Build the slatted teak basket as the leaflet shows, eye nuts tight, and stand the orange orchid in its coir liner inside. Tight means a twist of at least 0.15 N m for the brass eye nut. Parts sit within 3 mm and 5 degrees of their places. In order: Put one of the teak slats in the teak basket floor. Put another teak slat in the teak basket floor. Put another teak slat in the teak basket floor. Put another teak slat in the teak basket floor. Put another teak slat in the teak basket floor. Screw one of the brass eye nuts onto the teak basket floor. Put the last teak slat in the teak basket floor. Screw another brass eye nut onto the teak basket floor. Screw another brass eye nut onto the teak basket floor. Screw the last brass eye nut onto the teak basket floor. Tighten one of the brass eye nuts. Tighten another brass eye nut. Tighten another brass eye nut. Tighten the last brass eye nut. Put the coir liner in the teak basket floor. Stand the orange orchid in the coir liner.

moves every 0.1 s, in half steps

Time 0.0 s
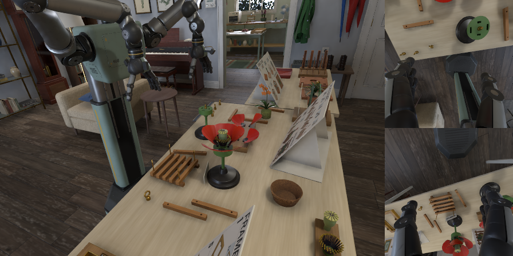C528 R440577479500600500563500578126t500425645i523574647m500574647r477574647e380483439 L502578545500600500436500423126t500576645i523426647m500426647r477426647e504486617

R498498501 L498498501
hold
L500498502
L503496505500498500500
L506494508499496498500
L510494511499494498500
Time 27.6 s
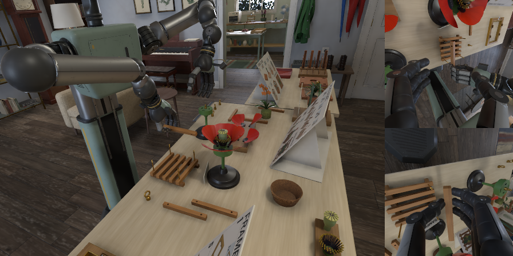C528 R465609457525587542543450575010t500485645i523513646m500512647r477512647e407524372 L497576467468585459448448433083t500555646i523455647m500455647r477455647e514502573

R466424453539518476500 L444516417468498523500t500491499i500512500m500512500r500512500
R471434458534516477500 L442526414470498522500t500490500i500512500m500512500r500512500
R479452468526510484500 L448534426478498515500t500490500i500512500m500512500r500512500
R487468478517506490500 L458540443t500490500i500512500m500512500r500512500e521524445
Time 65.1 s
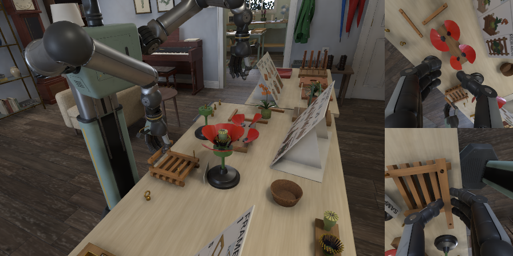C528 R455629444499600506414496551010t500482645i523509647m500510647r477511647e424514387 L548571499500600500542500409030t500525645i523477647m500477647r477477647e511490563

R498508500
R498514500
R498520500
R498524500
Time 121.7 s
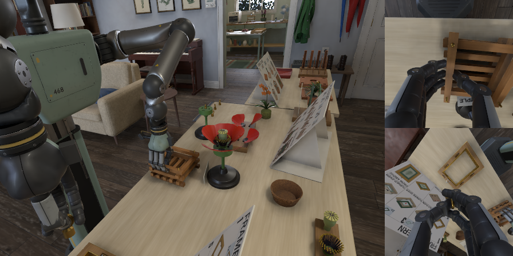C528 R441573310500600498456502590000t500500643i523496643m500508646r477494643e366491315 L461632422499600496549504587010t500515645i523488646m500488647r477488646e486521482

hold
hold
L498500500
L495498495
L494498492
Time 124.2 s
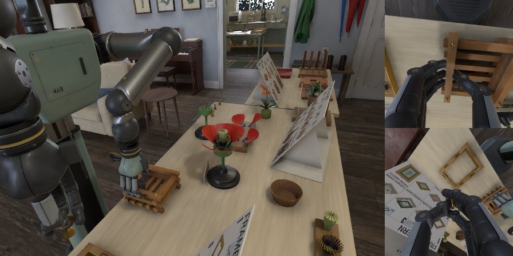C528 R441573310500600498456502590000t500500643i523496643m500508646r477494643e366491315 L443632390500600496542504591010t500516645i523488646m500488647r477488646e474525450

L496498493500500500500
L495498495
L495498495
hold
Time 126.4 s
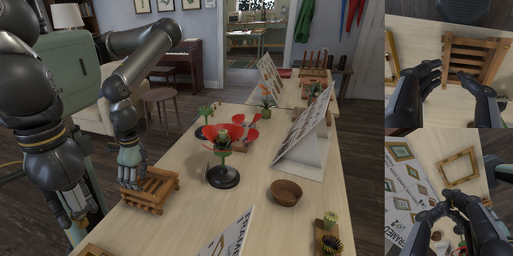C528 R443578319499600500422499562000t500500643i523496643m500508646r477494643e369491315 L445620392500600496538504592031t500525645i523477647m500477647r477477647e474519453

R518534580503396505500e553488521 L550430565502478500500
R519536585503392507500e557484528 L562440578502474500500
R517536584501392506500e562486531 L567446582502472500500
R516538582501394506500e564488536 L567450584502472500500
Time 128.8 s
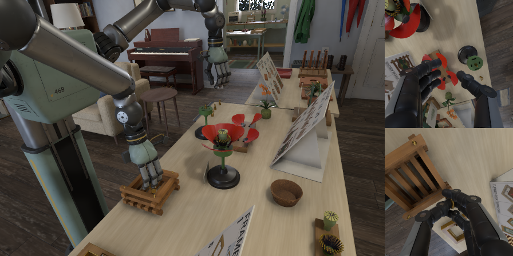C528 R457621384514598484565479427000t500500643i523496643m500508646r477494643e420498348 L518571479500600499440501580031t500525645i523477647m500477647r477477647e467489532

hold
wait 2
L497498497
L495498495
L495498495
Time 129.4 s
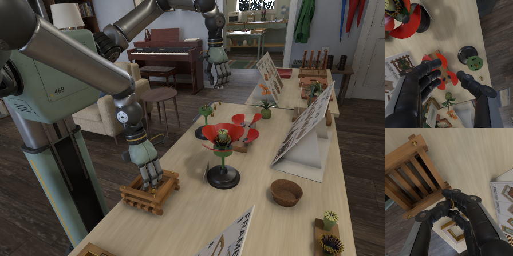C528 R457621384514598484565478427000t500500643i523496643m500508646r477494643e420498348 L517571478500600499439501580031t500525645i523477647m500477647r477477647e467489532

hold
hold
R497508497
R497516495500500502500
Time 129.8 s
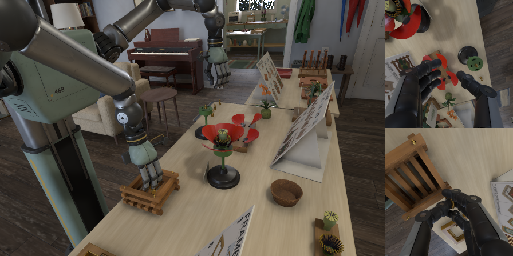C528 R457622383514598484565479427000t500500643i523496643m500508646r477494643e420499348 L517571478500600499439501580031t500525645i523477647m500477647r477477647e467489532

R499516496
R499510498
R496506499
R496504501
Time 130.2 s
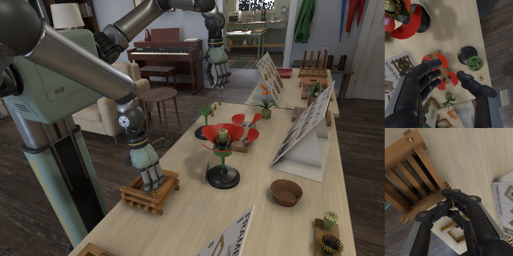C528 R457624383513598483565479427000t500501643i523496643m500508646r477494643e421501348 L517571478500600499439501580031t500525645i523477647m500477647r477477647e467489532

hold
R496504499
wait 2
R496502499
R498500500
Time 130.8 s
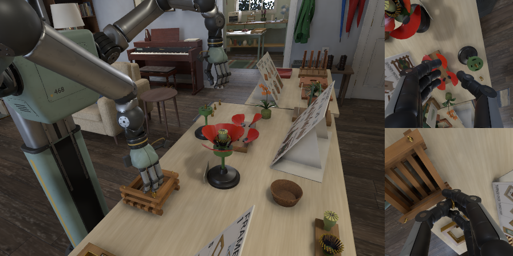C528 R457624383513598483565479427000t500501643i523496643m500508646r477494643e421501348 L517571478500600499439501580031t500525645i523477647m500477647r477477647e467489532

R498500501
R500500502
R500500500
hold
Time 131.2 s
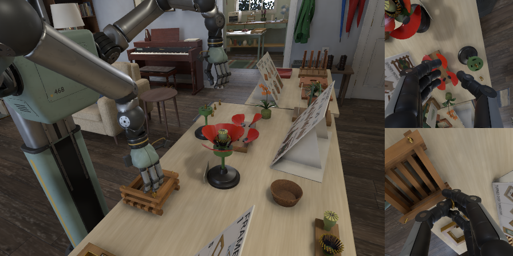C528 R458624383513598483565479427000t500501643i523496643m500508646r477494643e421501348 L517571478500600499439501580031t500525645i523477647m500477647r477477647e467489532

R499500498 L496498499
R497500495
R495500495
R495500497
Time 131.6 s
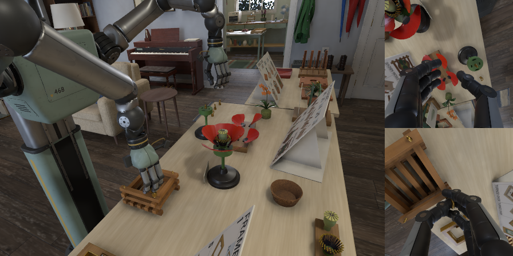C528 R457624383513598483565479427000t500501643i523496643m500508646r477494643e421501348 L517571478500600499439501580031t500525645i523477647m500477647r477477647e467489532

R494500499
R492500500
hold
R495500503
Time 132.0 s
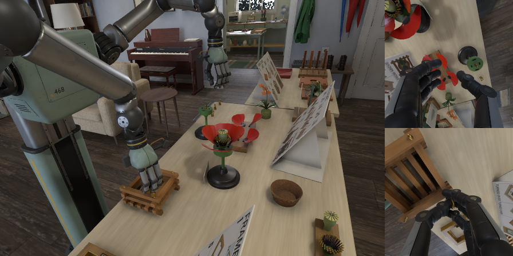C528 R457624383513598483565479427000t500501643i523496643m500508646r477494643e421501348 L517571478500600499439501580031t500525645i523477647m500477647r477477647e467489532

R497500503
R499500504
R501500502
hold
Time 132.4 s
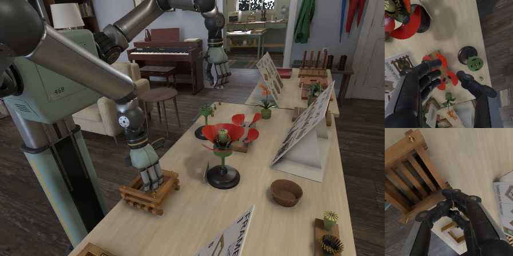C528 R457624383513598483565479427000t500501643i523496643m500508646r477494643e421501348 L517571478500600499439501580031t500525645i523477647m500477647r477477647e467489532

R499500498
R499502496
hold
hold
hold
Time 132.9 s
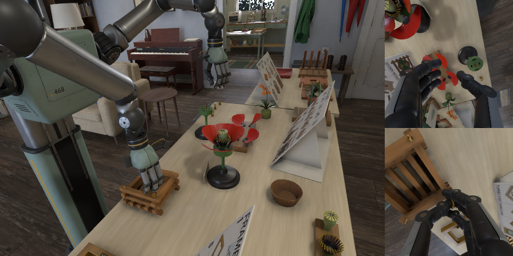C528 R457625383513598484565479427000t500501643i523496643m500508646r477494643e421501348 L517571478500600499439501580031t500525645i523477647m500477647r477477647e467489532

R498502500
R498506500500502500500
R499506498504508501500
R499500498507520504500t500506497
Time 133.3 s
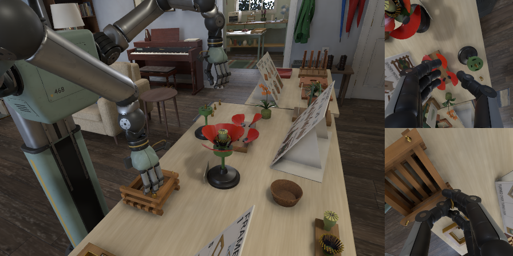C528 R457626383512598485562481424000t500500643i523496643m500508646r477494643e421502348 L517571478500600499439501580031t500525645i523477647m500477647r477477647e467489532

R500498498511544507500
R503498497515570508500
R503498497519592505500
R503498497520608503500
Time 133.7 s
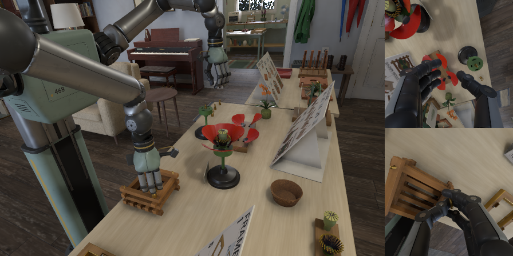C528 R458626383501600493511493401000t500499644i523496643m500508647r477494643e420507342 L517571478500600499439501580031t500525645i523477647m500477647r477477647e467489532

R501498496516614500500
R501500496511616496500e484530465
R501500496505614497500t500511494m500490497
R501500496502614499500
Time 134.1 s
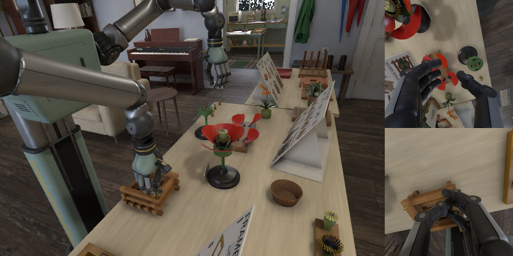C528 R459626382500600499440500420000t500498644i523496643m500509647r477494643e416513335 L517571478500600499440501580031t500525645i523477647m500477647r477477647e467489532

R499500496502614500500
R497500495502616500500
R497500495500614500500e498526491
R497500497500616500500
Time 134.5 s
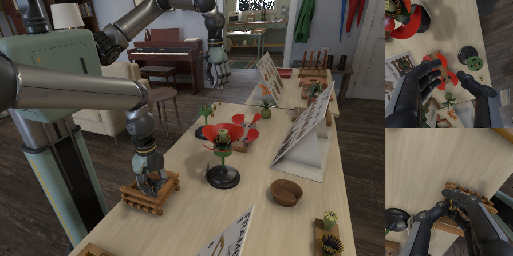C528 R459626382500600499400500504000t500498644i523496643m500510648r477494643e415519332 L517571478500600499439501580031t500525645i523477647m500477647r477477647e467489532

R496502499500614500500
R496500499500614500500e497522493
R496500499500616498500e499508498
R496500499500618498500e500502500
